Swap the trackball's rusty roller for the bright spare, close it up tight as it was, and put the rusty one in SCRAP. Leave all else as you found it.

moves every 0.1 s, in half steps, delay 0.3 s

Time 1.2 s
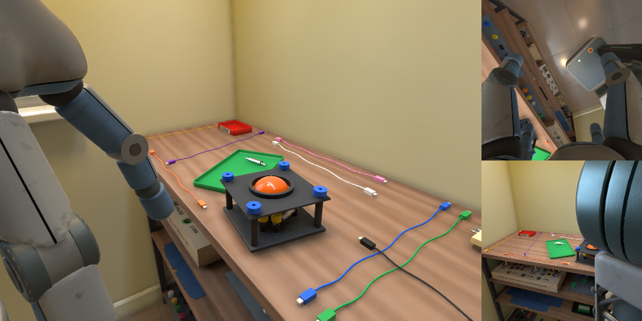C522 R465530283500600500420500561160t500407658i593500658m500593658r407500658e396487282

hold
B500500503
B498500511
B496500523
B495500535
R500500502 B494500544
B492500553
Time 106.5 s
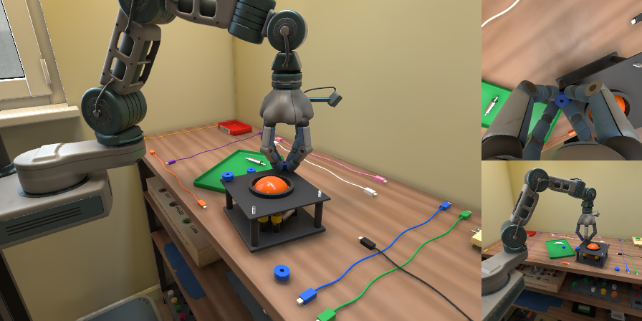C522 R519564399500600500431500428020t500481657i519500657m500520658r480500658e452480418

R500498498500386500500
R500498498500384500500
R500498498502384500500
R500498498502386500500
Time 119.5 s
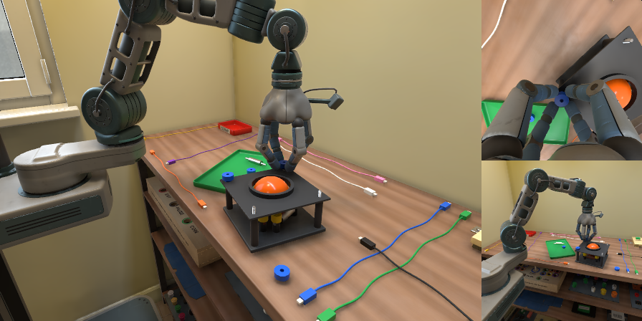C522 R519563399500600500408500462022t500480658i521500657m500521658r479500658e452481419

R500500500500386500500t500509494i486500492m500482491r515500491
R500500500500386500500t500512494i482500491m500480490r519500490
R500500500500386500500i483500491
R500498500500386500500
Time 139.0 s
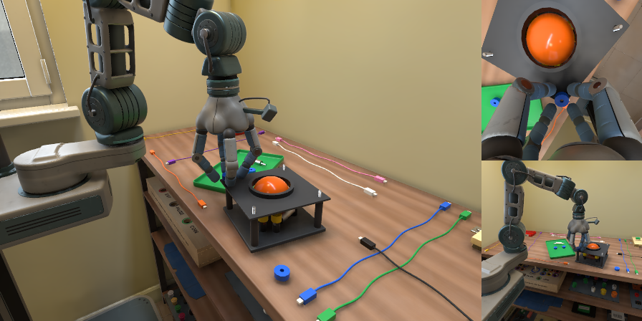C522 R488564387500600500402500481032t500475657i525500658m500526658r474500657e430472421

Rt500505500i495500500m500495500r505500500
Rt500501500i499500500m500499500r501500500
Rt500505497i490500495m500490495r509500495
Rt500511494i482500490m500481490r518500490
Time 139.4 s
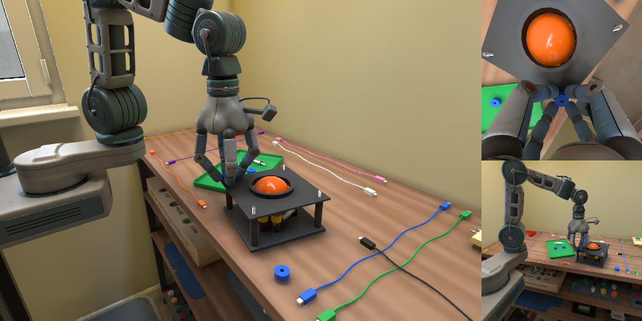C522 R488564387500600500402500481022t500480658i520500658m500521658r479500658e430472421

Rt500515491i476500486m500475486r524500486
Rt500514492m500477486
R500498500500474500500m500477487
R500498500500430500500
R500498500500398500500
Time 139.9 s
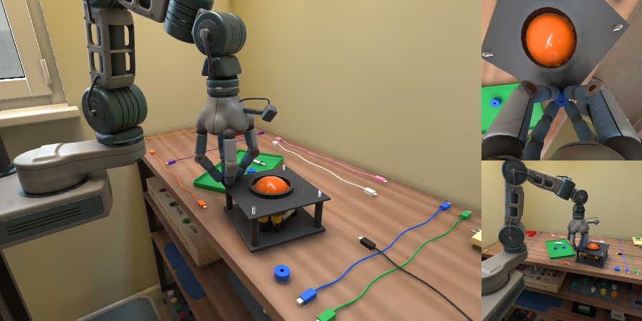C522 R488564387500600500402500481018t500482656i518500657m500519657r481500657e430472421

R500498500500388500500
R500498500502386500500
R500498500502384500500
R500498500500384500500
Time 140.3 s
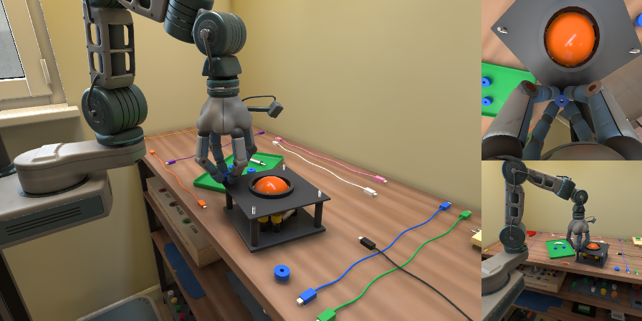C522 R488564387500600500419500442018t500482656i518500657m500519657r481500657e430472421

R500498500500386500500
R500498498500386500500
R500498498500386500500
R500498498500386500500
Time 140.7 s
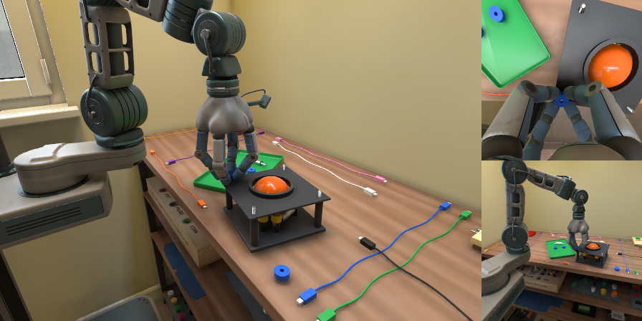C522 R488564387500600500489500401018t500482656i518500657m500519657r481500657e429472419

R500498498500386500500
R502498498500386500500
R502498498500386500500
R502498498500384500500
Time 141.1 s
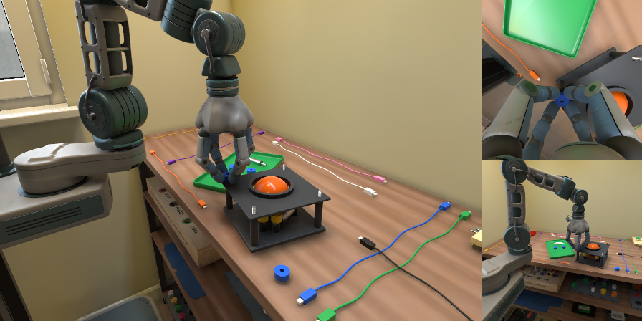C522 R488564387500600500566500425018t500482656i518500657m500519657r481500657e428471416

R502498498500384500500
R502498500500386500500
R502498500500386500500
R502498500500386500500
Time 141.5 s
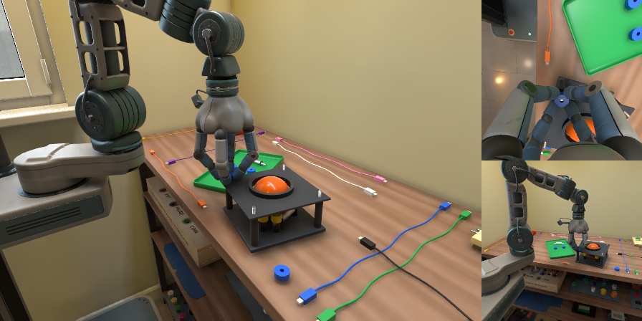C522 R488564387500600500600500499018t500482656i518500657m500519657r481500657e426471413

R502498500500386500500
R502498500500386500500
R502498500500384500500
R502498500500384500500
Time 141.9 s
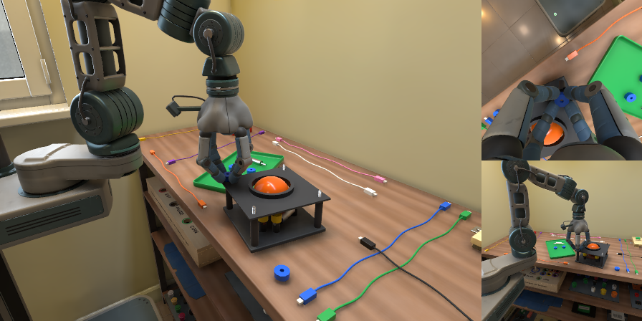C522 R488564387500600500568500573018t500482656i518500657m500519657r481500657e425471409

R502498500500386498500
R502498500500386498500
R502498500500386500500
R502498500500410500500
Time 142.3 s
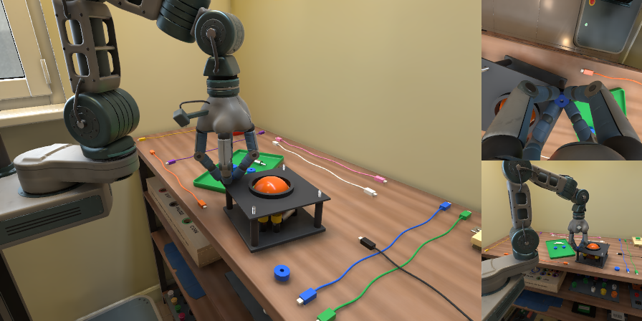C522 R488564387499600500490500600018t500482656i518500657m500519657r481500657e424471404

R500498500500454500500
hold
hold
Rt500513494m500477487
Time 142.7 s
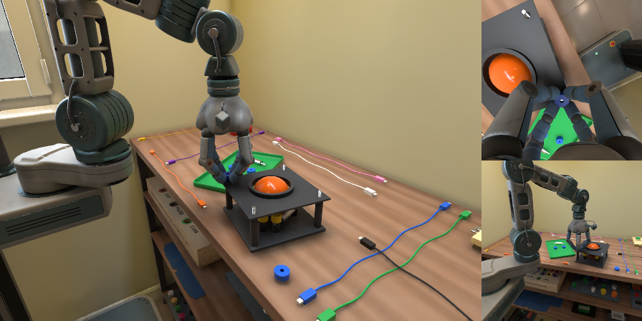C522 R488564387499600500424500565018t500482656i518500657m500519657r481500657e423471399

hold
hold
R500496500
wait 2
Rt500507497i488500494m500488494r512500494
R500496502500508500500t500499500i501500500m500499500r499500500
R500496500500548500500t500498500i502500500m500502500r498500500
R500498500500588500500t500496500i504500500m500504500r496500500
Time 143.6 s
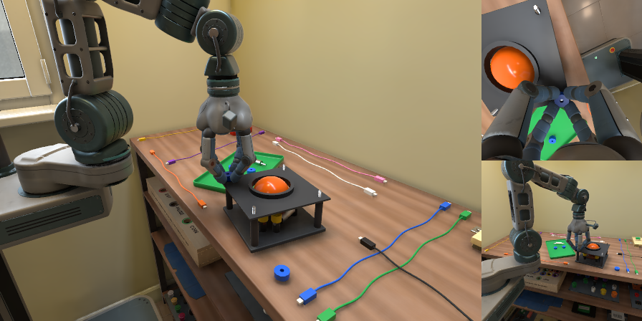C522 R488564387500600500420500560018t500482656i518500657m500519657r481500657e423471399

R500500500500610500500t500496500r496500500
R500500500500614500500
R500500500500614500500i502500500m500502500r499500500
R500500502500612500500t500499500i502500500r499500500
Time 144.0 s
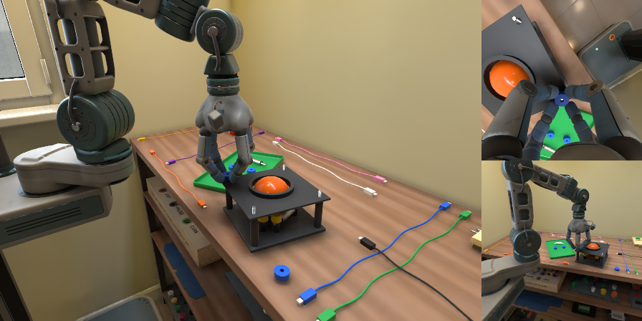C522 R488564387500600500444500583023t500479657i521500657m500522658r479500657e423471401

R500500502500612500500t500499500i502500500
R500500500500614500500t500499500m500501500
R500500500500614500500i501500500r499500500
R500500500500614500500
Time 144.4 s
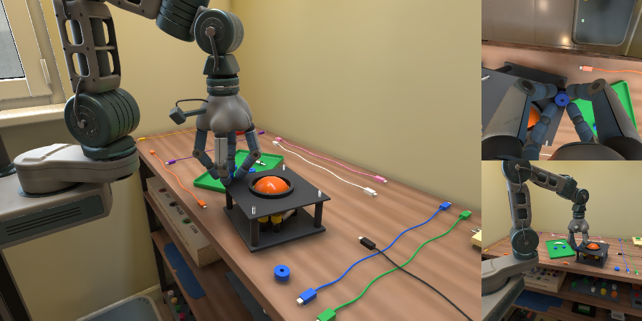C522 R488564387500600500523500597029t500476657i524500657m500524657r476500657e424471406

R500500500500612502500t500499500
R500500500500612502500
R500500500500614500500
R500500500500614500500
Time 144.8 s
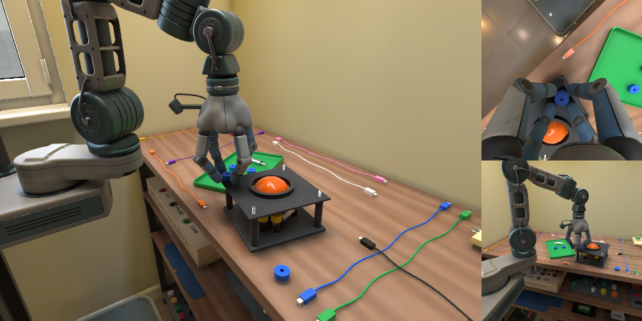C522 R488564387501600500588499548031t500475657i525500657m500525657r475500657e425471410

R498500500500614500500
R500500500500612500500
R500500500500612500500
R500500500500614500500
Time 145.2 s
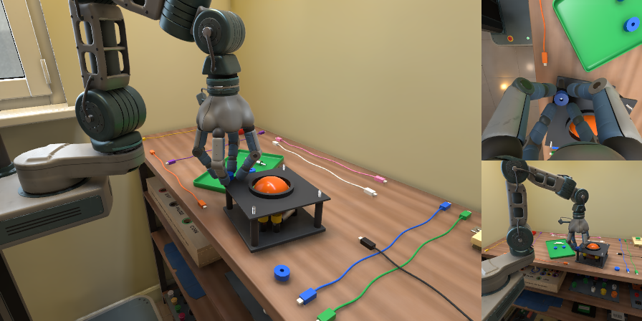C522 R488564387500600500595500468032t500474657i525500657m500525658r475500657e427471414

R500500500500614500500
R500500500500614500500
R500500500500612500500
R500500500500612500500
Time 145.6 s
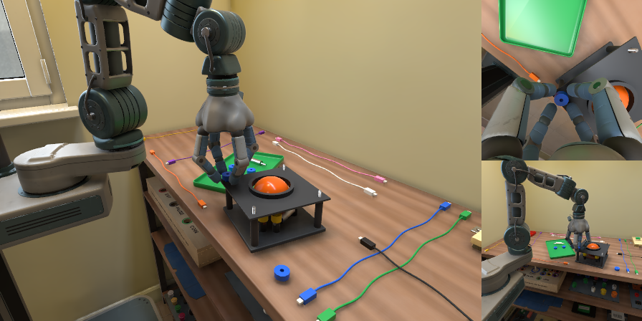C522 R488564387500600500540500408032t500474657i525500657m500525658r475500657e428471417

R500500500500614500500
R500500502500614500500
R500500502500614500500
R500498500500606500500
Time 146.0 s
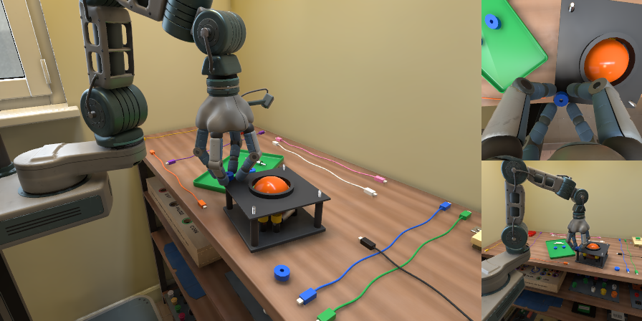C522 R488564387500600500460500408032t500474657i525500657m500525658r475500657e429472419

R500498500500566500500
R500500500500526500500
hold
hold
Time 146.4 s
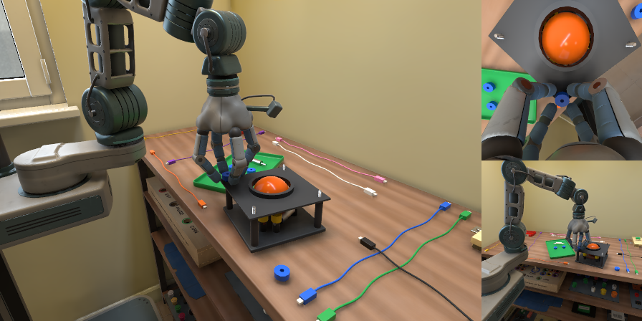C522 R488564387500600500406500466032t500474657i525500657m500525658r475500657e430472421

hold
hold
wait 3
Rt500504500i495500500m500495500r504500500
R500502500500498500500
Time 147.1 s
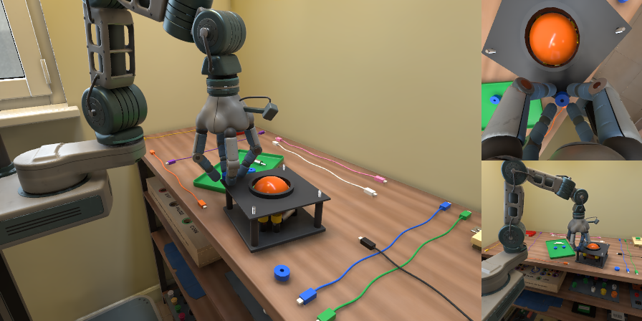C522 R488564387500600500403500477032t500474657i525500657m500525658r475500657e430472421

Ri495500500m500495500r504500500
R500500500500492500500t500504500i495500500r504500500
R500500500500452500500i499500500m500500499r504500501
R500500500500410500500t500504500i500500499m500500499r499500500
R500500500500390500500t500501499i494500498m500494498r504500498
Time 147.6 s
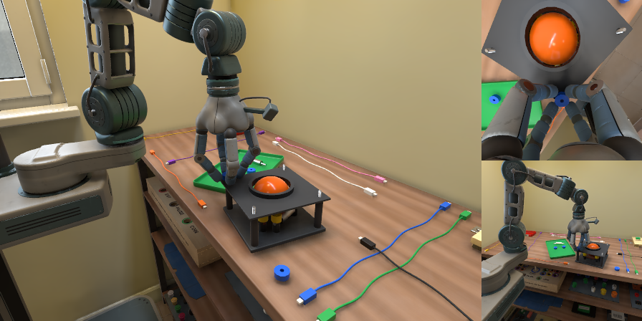C522 R488564387500600500403500476024t500478657i521500658m500521658r479500657e430472421

R500500498500386500500t500505497i487500494m500486494r511500494
R500500498500386500500t500509495i481500491m500480491r518500491
R500500500500386500500t500510495r519500491
R500498500500386500500r519500490
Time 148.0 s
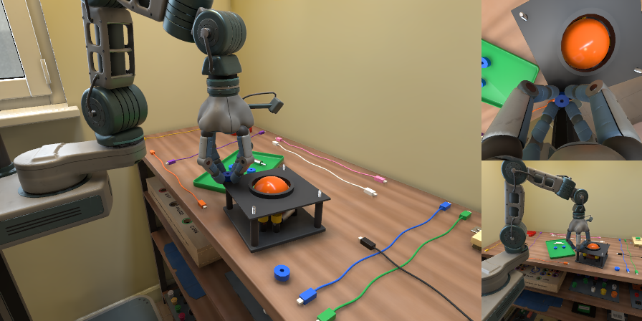C522 R488564387500600500436500423022t500480657i520500657m500521658r479500658e430472420

R500498500500386500500
R500500498500386500500
R500498498500386500500
R500498498500386500500
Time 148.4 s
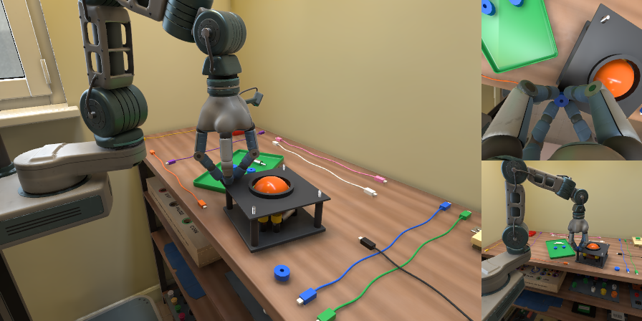C522 R488564387500600500514500401019t500481656i518500657m500520657r480500657e429472418

R500500498500386500500
R502498498500386500500
R502498498500386500500
R502498498500386500500
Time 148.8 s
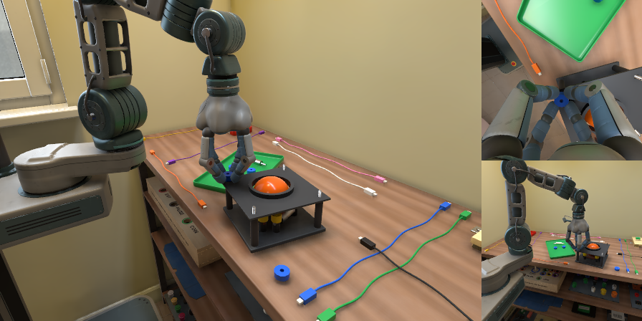C522 R488564387500600500583500444019t500481656i518500657m500520657r480500657e428471416

R502498498500386500500
R502498498500386500500
R502498498500386500500
R502498500500384500500
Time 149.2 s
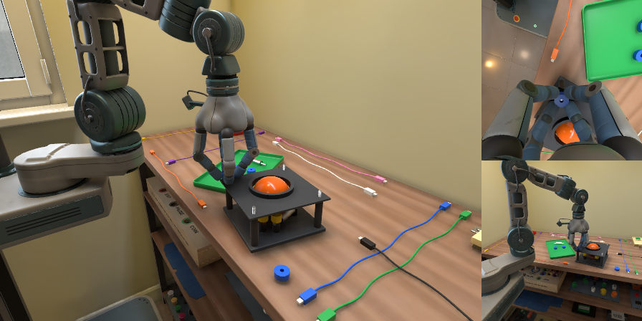C522 R488564387500600500597500524019t500481656i518500657m500519657r480500657e426471413

R502498500500384500500
R502498500500386500500
R502500500500386498500
R502500500500386498500
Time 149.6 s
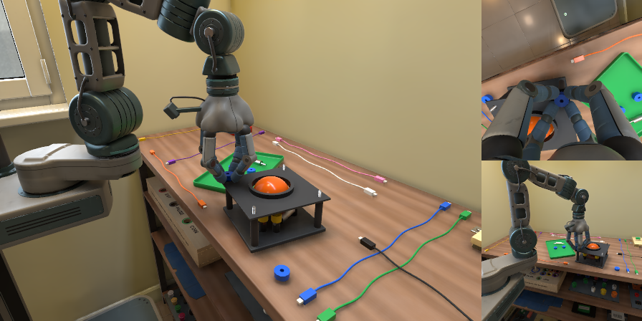C522 R488564387500600500547500588019t500481656i519500657m500520657r480500657e425471408

R502498500500386500500
R502498500500386500500
R502498500500392500500
R502498500500432500500
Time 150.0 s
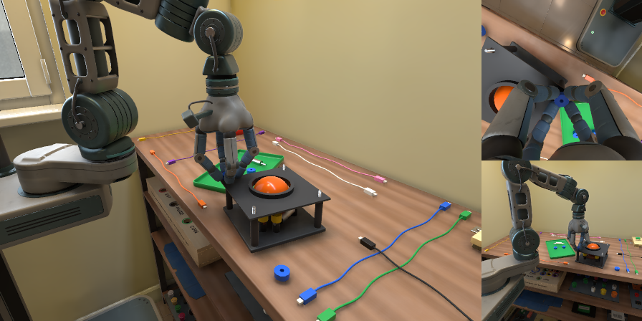C522 R488564387500600500467500594019t500481656i518500657m500520657r480500657e423471403

R500500502500474500500
hold
hold
Rt500507497i487500493m499486493r514500493
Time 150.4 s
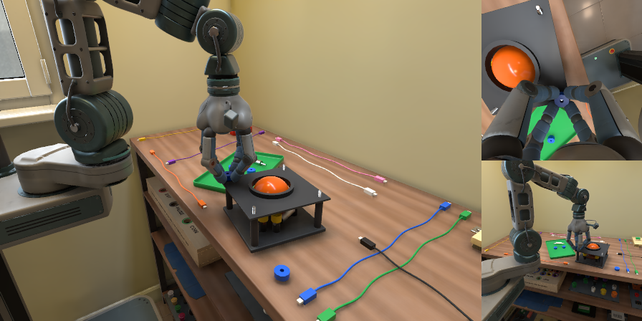C522 R488564387499600500418500558019t500481656i518500657m500520657r480500657e423471399

R500498500500510500500t500502499i495500498m500495498r505500498
R500498500500548500500t500499500i501500500m500501500r499500500
R500500502500590498500t500497500i503500500m500503500r497500500
R500500502500610498500t500496500i504500500m500504500r496500500
R500500500500614500500r497500500
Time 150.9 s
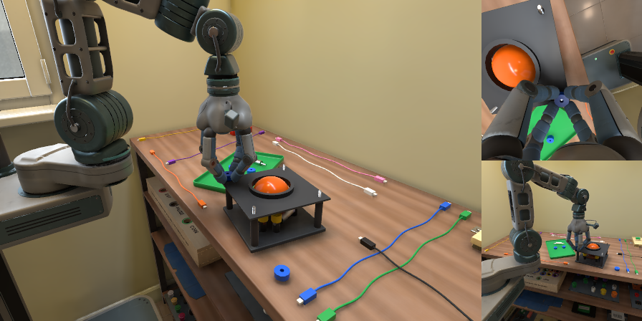C522 R488564387500600500419500559020t500481656i519500657m500520658r480500657e422471399

R500500498500614502500t500499500i503500500m500503500
R500500500500614500500t500499501r499500500
R500500502500614500500t500498501i502500500r499500500
R500500500500614500500
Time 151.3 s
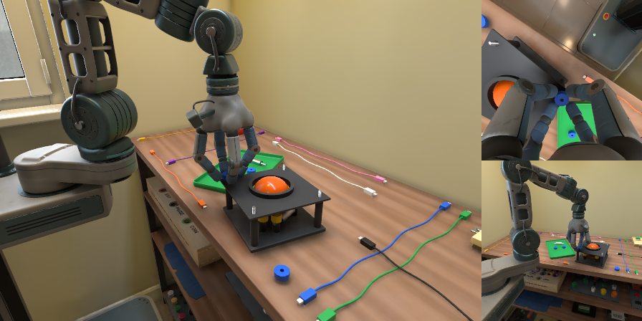C522 R488564387500600500479500598028t500477656i523500658m500524658r476500657e423471403

R500500500500614500500
R500500500500614500500
R500500500500614500500
R500500500500614500500
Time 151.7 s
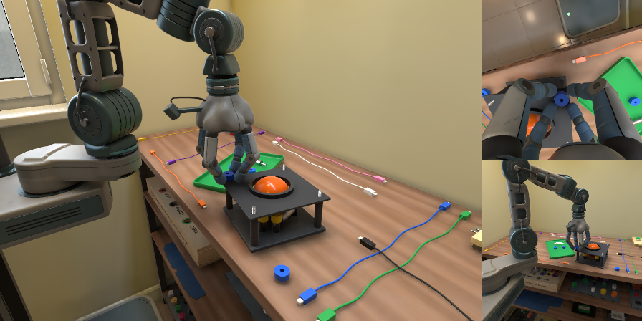C522 R488564387500600500558500581031t500475657i525500658m500526658r475500657e425471408

R500500500500614500500
R500500500500614500500
R500500500500614500500
R500500500500614500500
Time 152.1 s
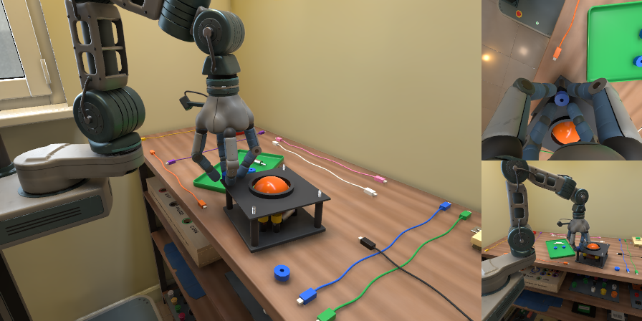C522 R488564387500600500599500511032t500475657i525500658m500526658r475500657e426471412

R500500500500614500500
R500500500500614500500
R500500500500614500500
R500500500500614500500
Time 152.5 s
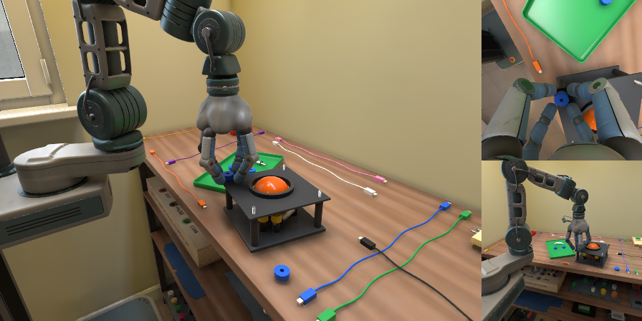C522 R488564387500600500575500434032t500475657i525500658m500526658r475500657e428471416

R500500500500614500500
R500500500500614500500
R500498500500616500500
R500498500500614500500
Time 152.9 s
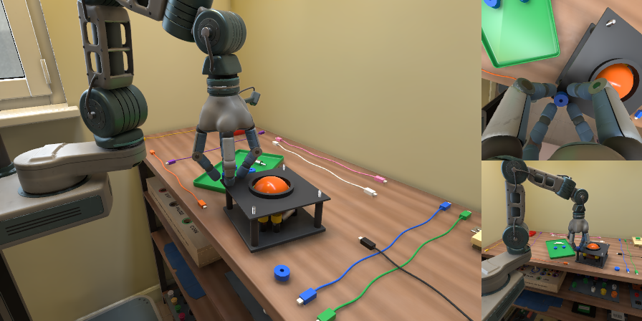C522 R488564387500600500501500400032t500475657i525500658m500526658r475500657e429472418

R500500500500614500500
R500502500500606500500
R500500500498568500500
R500498500498526500500
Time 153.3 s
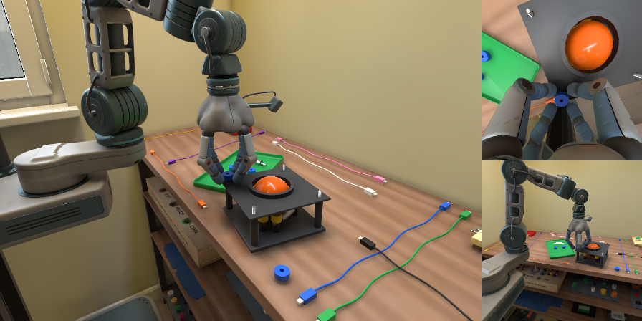C522 R488564387500600500426500432032t500475657i525500658m500526658r475500657e430472420

hold
R500500500
Rt500505500i495500500m500494500r505500500
hold
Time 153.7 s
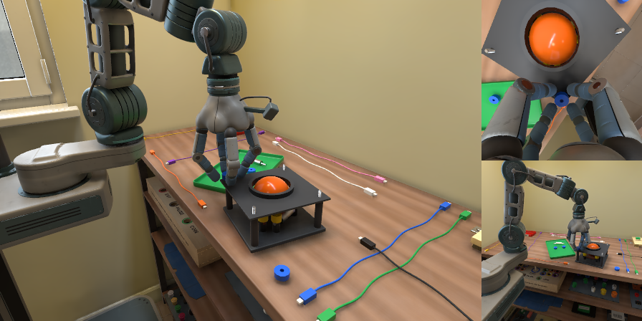C522 R488564387500600500403500477032t500475657i525500658m500526658r475500657e430472421

Rt500505500i495500500m500494500
Rt500505500i495500500m500494500r505500500
R500500500500490500500t500501500i495500500m500499500r499500500
R500500500500452500500t500502499i497500499m500495498r503500499
